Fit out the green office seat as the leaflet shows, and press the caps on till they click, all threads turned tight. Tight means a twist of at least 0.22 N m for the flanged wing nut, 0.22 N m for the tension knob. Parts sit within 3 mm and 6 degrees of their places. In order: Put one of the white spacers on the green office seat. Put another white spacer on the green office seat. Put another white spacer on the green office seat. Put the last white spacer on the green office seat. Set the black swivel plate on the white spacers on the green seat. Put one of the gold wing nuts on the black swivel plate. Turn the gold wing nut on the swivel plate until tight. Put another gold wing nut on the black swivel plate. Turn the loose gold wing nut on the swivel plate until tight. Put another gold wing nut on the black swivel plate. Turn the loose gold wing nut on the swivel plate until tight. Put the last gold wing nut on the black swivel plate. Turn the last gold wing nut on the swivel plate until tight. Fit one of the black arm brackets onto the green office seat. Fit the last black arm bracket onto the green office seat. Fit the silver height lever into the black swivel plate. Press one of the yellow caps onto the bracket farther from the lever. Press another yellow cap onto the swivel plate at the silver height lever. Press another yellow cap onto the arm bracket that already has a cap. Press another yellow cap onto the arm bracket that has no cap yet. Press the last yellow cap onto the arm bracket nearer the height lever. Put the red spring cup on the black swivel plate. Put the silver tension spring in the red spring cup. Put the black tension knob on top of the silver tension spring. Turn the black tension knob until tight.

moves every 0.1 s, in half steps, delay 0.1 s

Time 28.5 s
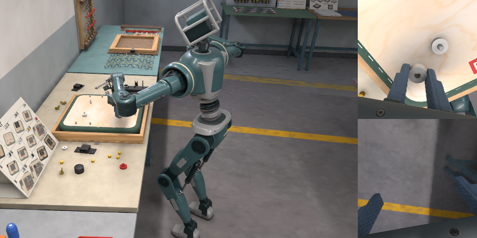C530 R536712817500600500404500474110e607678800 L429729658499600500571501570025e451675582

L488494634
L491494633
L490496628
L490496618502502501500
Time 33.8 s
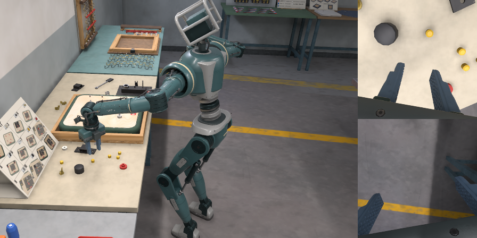C530 R536712817500600500404500474110e607678800 L412734572500600500571500570040e485659563

L499532494
hold
L500500503
hold
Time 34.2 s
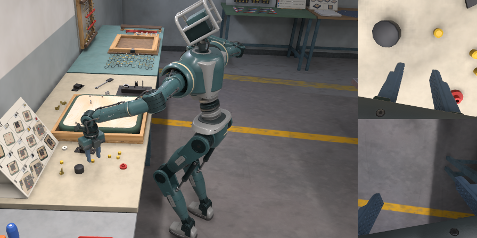C530 R536712817500600500404500474110e607678800 L412741570500600500571500570040e483660564

hold
B500500499
L500500500 B505503490
B513509473
B522515455
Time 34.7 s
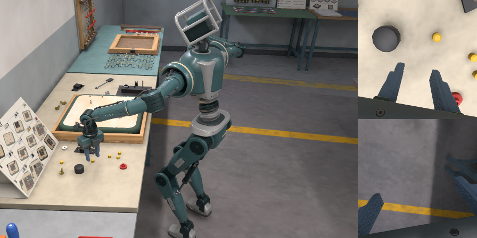C530 R538712817500600500403500476110e607678799 L408741573500600500573500569040e481660565

B528518444
B531519440
B529518442
B523515452
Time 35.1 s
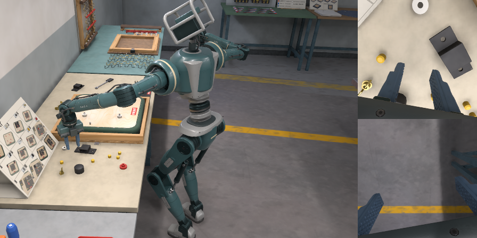C530 R546712816500600500400500492110e611678788 L378741597500600500583500556040e451660575

B515510469
B506504488
hold
hold
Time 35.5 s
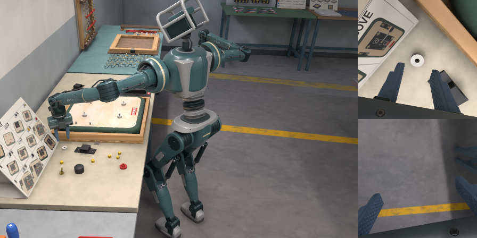C530 R549712815500600500400500500110e613678780 L365741610500600500587500549040e431660585

hold
hold
hold
hold
L499518502
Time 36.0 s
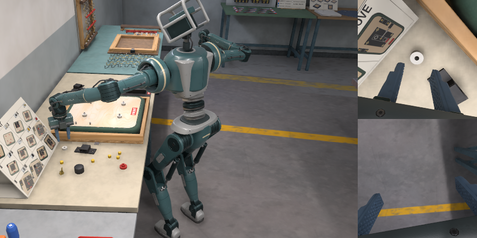C530 R550712815500600500400500499110e613678780 L366741609500600500587500549040e432660585

L497538500
L497548500
L497542500
L500526500499500502500
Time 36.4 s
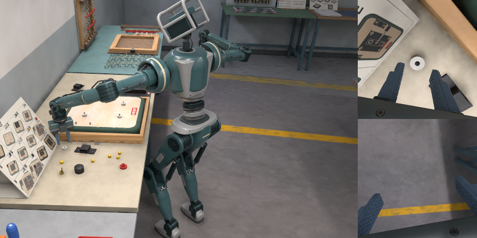C530 R549712815500600500400500500110e613678780 L365747609500600500587500549040e430661586

hold
hold
L500500500
L499504502
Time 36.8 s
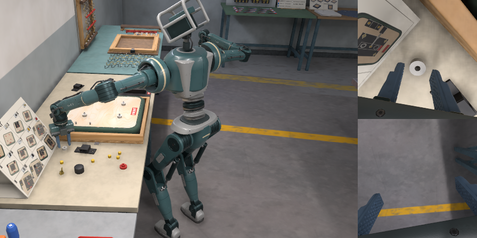C530 R550712815500600500400500500110e613678780 L365751609499600499587501549040e429661587

L499520502
L500532500
L500524500
hold
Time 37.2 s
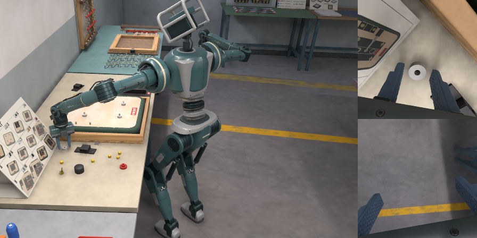C530 R549712815500600500400500500110e613678780 L365755610500600500587501549040e427662588

L502500501
L502500501500500500479
hold
hold
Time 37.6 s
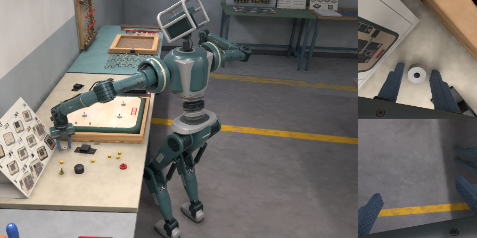C530 R550712815500600500400500500110e613678780 L365756610499600500587501549032e427662588

hold
hold
hold
hold
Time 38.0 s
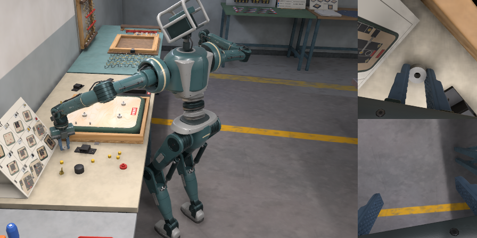C530 R550712815500600500400500500110e613678780 L365756610499600500587501549023e427662588

hold
L501474506
L501442513
L502414528
L506404546501500498500
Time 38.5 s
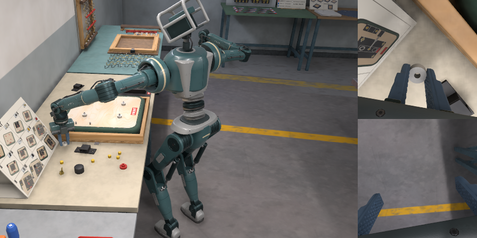C530 R550712815500600500400500500110e613678780 L365745613499600500587501549023e430660586

L508418575
L511440601
L512466617
L515484624
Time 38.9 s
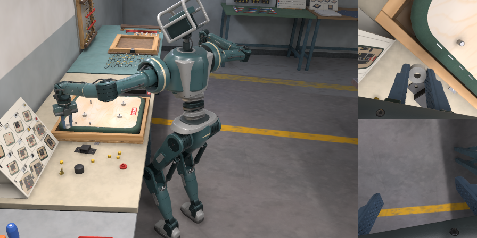C530 R550712815500600500400500500110e613678780 L367731629499600500587501549023e429660586

L515492626
L515494624
L514496625
L514496625
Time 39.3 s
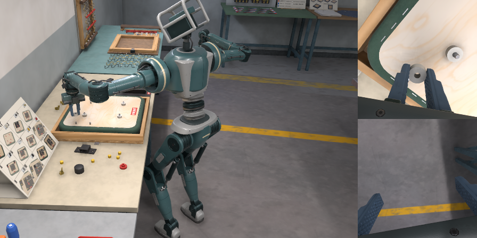C530 R550712815500600500400500500110e613678780 L371729659499600500587501550023e415668598

L514496625e440532577
L515496624
L515494624
L516496619
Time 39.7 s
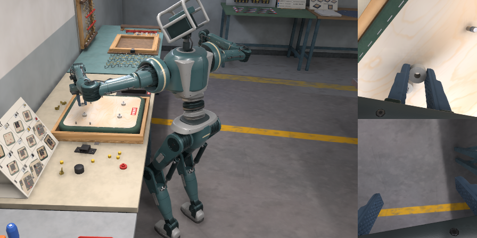C530 R549712815500600500400500500110e613678780 L374728683499600500587501550023e406673611

L512496607
L509498587
L506504563
L504508540
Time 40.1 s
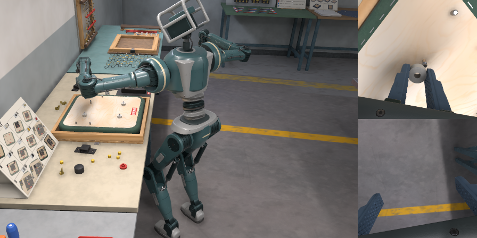C530 R550712815500600500400500500110e613678780 L376727705499600500587501550023e398678630

L501506516
L502502504
L500500500
hold
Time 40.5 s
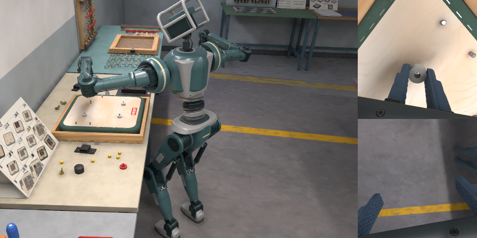C530 R550712815500600500400500500110e613678780 L376728708499600500587501550023e398679635

L501502498
L506506487
L511512478
L508516481
L503516492
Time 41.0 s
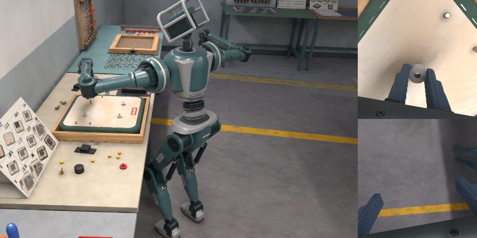C530 R550712815500600500400500500110e613678780 L378730705498600501587501550023e398679632

L500518500
L499522502
L500526500
L500524500e500500500
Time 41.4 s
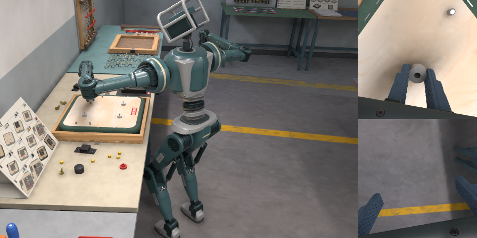C530 R550712815500600500400500500110e613678780 L378734705499600500587501550023e399680631

L500518500
L500510500
L500508500
hold
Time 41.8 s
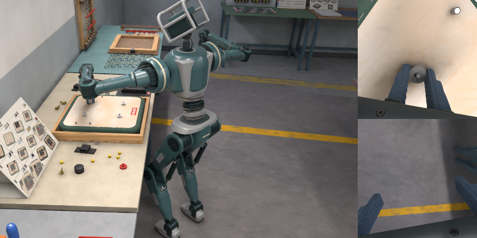C530 R550712815500600500400500500110e613678780 L378737705498600501587501550023e399681631

hold
L500500500
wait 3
L500500500500500500511
hold
hold
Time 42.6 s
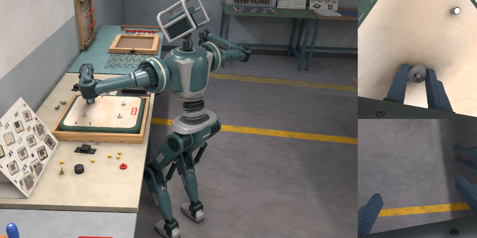C530 R550712815500600500400500500110e613678780 L378737705499600500587501550030e399681631

hold
L500490500
L500464500
L508452513500506500537
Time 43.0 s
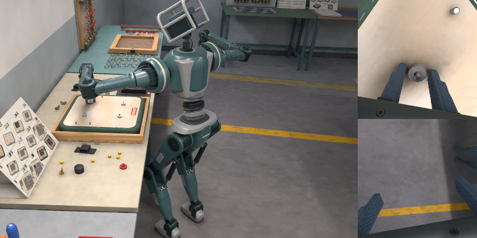C530 R549712815500600500400500500110e613678780 L378736705499600500587501549034e399681631

L531468546500522500500
L554490580500542500500
L567500599498558499500
L571502607500572500500e494506601
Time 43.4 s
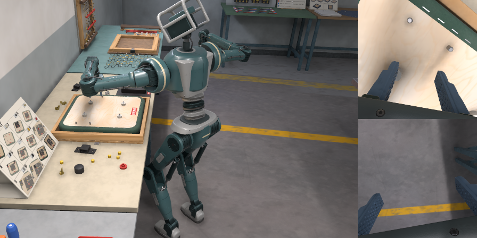C530 R549712815500600500400500500110e613678780 L386730717499600500596501529060e397680639

L571500607500580500500e501498606
L571500607500586500500
L571500604502590501500
L569502603502590501500
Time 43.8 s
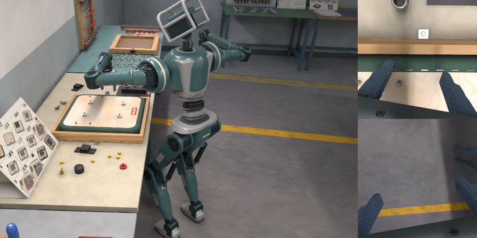C530 R549712815500600500400500500110e613678780 L403730743499600500592501461071e398681667

L567500602502590501500
L569500603500590500500
L572500605500588500500
L573504608503584500500e564486607
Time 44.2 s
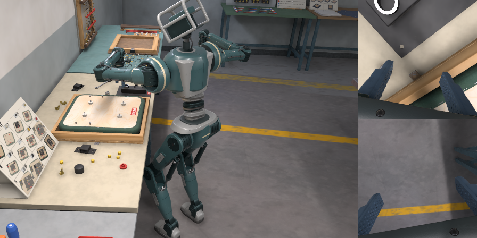C530 R549712815500600500400500500110e613678780 L416730762498600500555501417071e404681684

L571512607503576500500e576488603
L562528596503562500500e579496588
L542552565502542501500e566516559
L522558535502524501500
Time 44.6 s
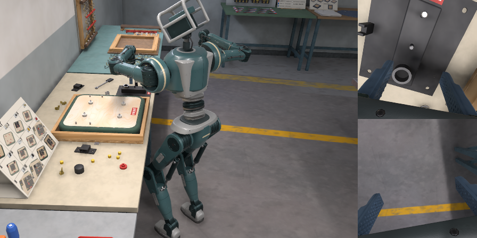C530 R550712815500600500400500500110e613678780 L431734783499600500507500400071e420679706

L508536513503510500500
hold
L497500500502500501500
hold
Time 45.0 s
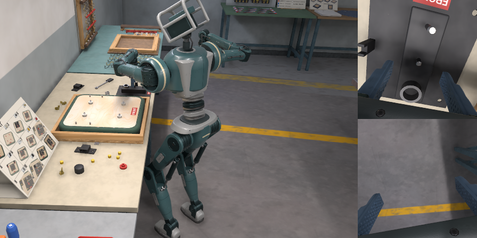C530 R549712815500600500400500499110e613678780 L433740786498600501499501400071e426682710

L500500500
L498510499
L498536499
L498554499498500499500
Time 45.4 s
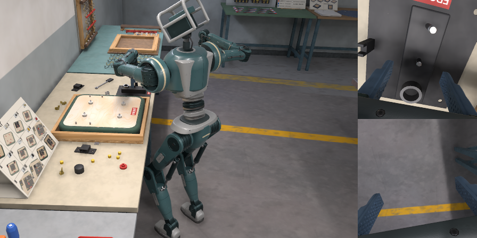C530 R550712815500600500400500500110e613678780 L432742786498600501499501400071e426682710

L500554500
L500540500
L501520498
hold
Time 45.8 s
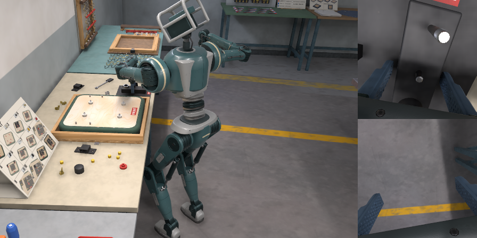C530 R550712815500600500400500500110e613678780 L432752786499600500499500400071e429688711

hold
L499500502500500500472
hold
hold
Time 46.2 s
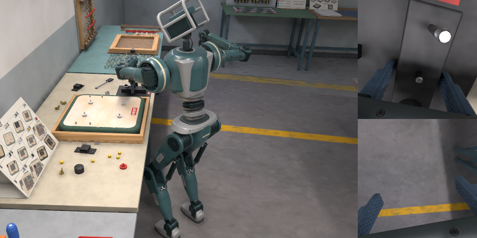C530 R550712815500600500400500500110e613678780 L432752786498600500499500400064e429688711

hold
hold
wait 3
L499472494
L496442488
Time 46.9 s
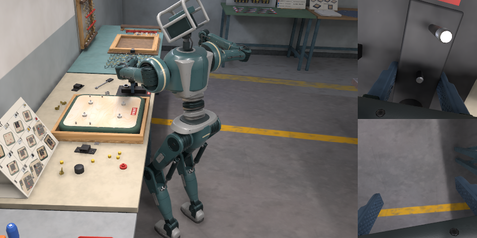C530 R549712815500600500400500500110e613678780 L432752786498600500499500400056e428688710

L492400480
L489372467e446442469
L481380440e432450447
L473408414e424464424
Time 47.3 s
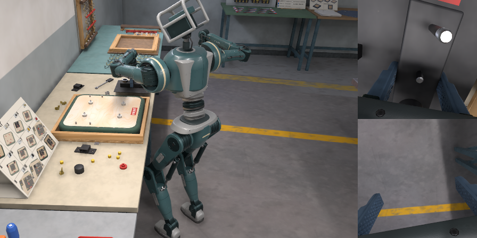C530 R549712815500600500400500500110e613678780 L431737781498600500499500400056e421681706

L466444392e424482404
L465464384e430492391
L464478378e441500387
L464484378e452498385
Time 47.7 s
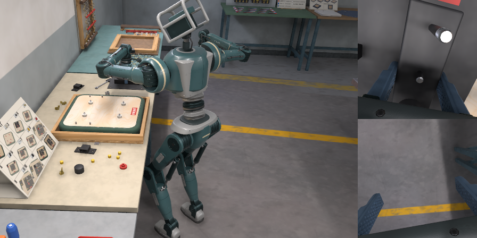C530 R549712815500600500400500500110e613678780 L424725760498600500499500400056e405677687

L464488378e461496379
L464488378e473494380
L463488380e482490374
L463486380e493486372
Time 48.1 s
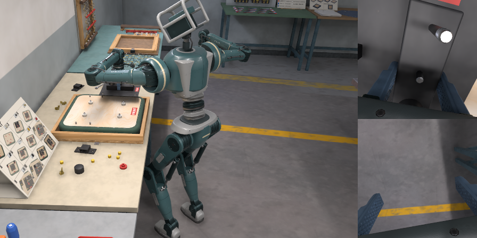C530 R549712815500600500400500500110e613678780 L416725734498600500499500400056e397678661

L464488381e506490371
L465488384e516484374
L467490388e525482378
L469490399e532484393
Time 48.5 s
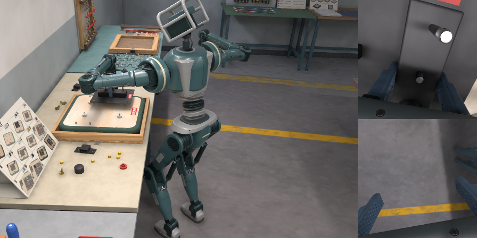C530 R549712815500600500400500500110e613678780 L408724709499600500499500400056e397675634

L474488415e534482411
L480492432e532486432
L485496455e522490455
L493500473e514492473
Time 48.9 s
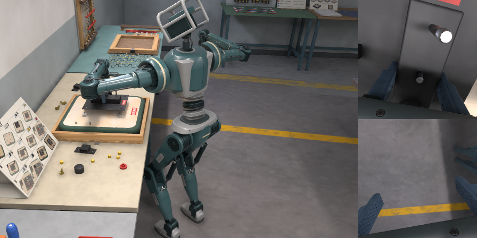C530 R549712815500600500400500500110e613678780 L402725688499600500499500400056e406672612

L496496488
hold
hold
hold
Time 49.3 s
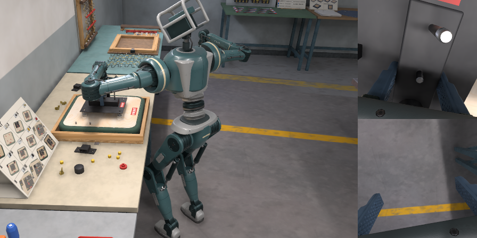C530 R549712815500600500400500500110e613678780 L401726686499600500499500400056e406671610

hold
L499498502
L499506502501498498500
L499508502
L500508500
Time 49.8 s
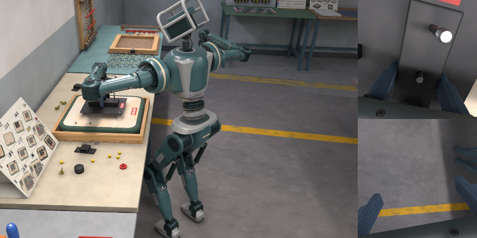C530 R549712815500600500400500500110e613678780 L401728686499600500500500400056e406672610

L502510501
L503514500
L500514500
L500506500
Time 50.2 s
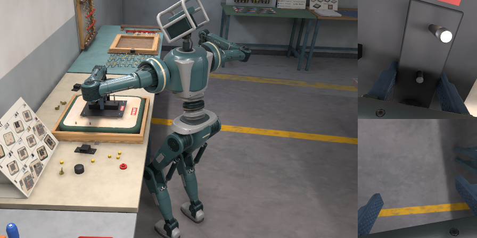C530 R549712815500600500400500500110e613678780 L401732686499600500499500400056e406673611

hold
hold
hold
L500492500
hold
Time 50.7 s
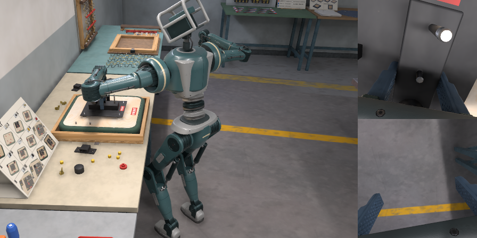C530 R550712815500600500400500500110e613678780 L401732686499600500499500400056e406673611

hold
hold
L500490500
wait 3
L502500501500500500511
hold
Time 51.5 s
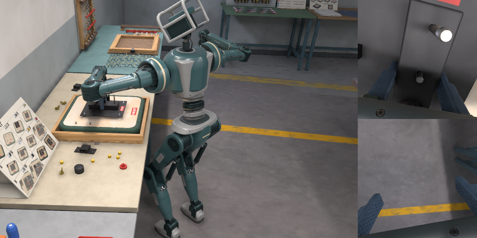C530 R549712815500600500400500500110e613678780 L401732686499600500499500400056e406673610

hold
L501500498
L501498498
L501486498
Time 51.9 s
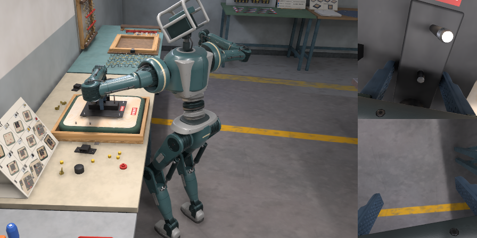C530 R549712815500600500400500500110e613678780 L401732686499600500499500400067e406673611

L500472500
L500454500
L497442498502492501463
L479436488500466500500
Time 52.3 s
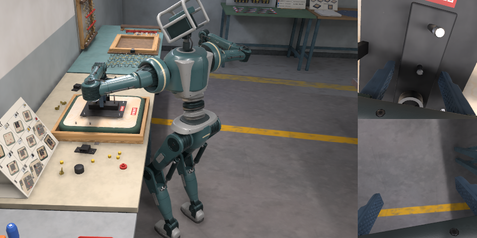C530 R550712815500600500400500500110e613678780 L401724686499600500500500400067e407671610

L461440475500440500500
L447460464500422500500
L437480458498414499500
L435492456498412499500
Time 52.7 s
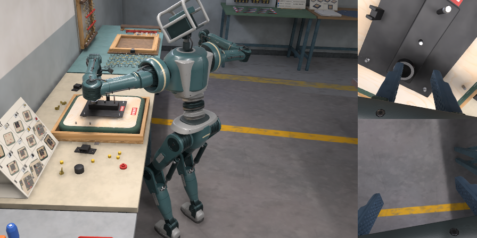C530 R550712815500600500400500500110e613678780 L394714681499600501538501407038e408669607

L440498460499414502500
L443498462499414502500
L447498464500412500500
L448500466500412500500
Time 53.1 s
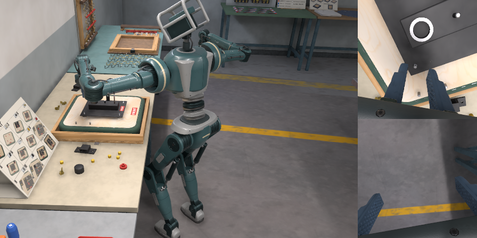C530 R550712815500600500400500500110e613678780 L380713672499600500586501450030e411669603

L448502466499412502500
L450500467499412502500
L452500468500412500500
L452500468500412500500
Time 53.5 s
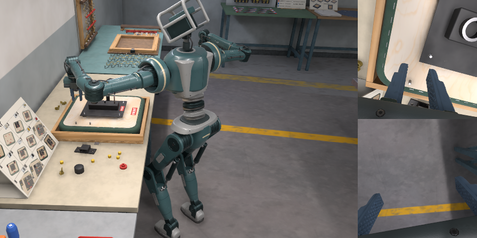C530 R550712815500600500400500500110e613678780 L369713665499600500599501513030e412668602

L453500469498414499500
L453500469498414499500
L453500469499412502500
L454502468499412502500
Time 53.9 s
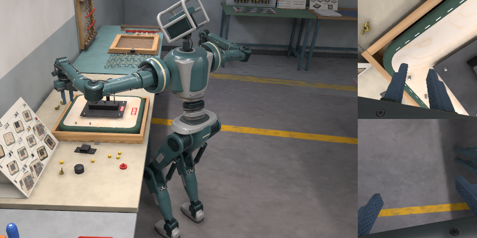C530 R550712815500600500400500500110e613678780 L359713658500600500571500571030e411669604

L453504469500412500500
L452506468500412500500e490498510
L452512468499412502500e489498512
L453518469499412502500e488500513
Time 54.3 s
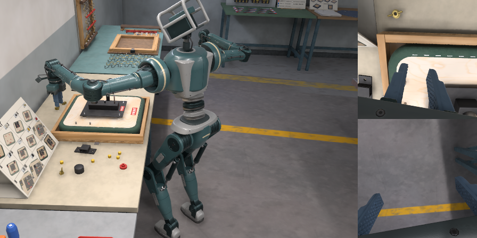C530 R549712815500600500400500500110e613678780 L349714651500600500512500599030e409669606

L455526470499412502500
L458534470500412500500
L461544472500412500500
L467554477499412502500
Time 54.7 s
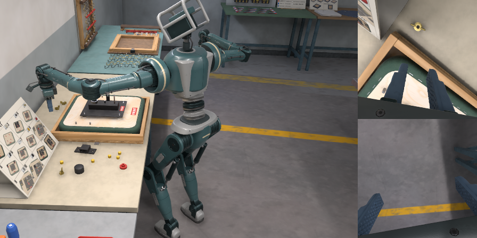C530 R550712815500600500400500500110e613678780 L338721644501600500442501581030e406671611

L473564483499412502500
L478576487499412502500
L482584487499416502500
L484584488500432500500
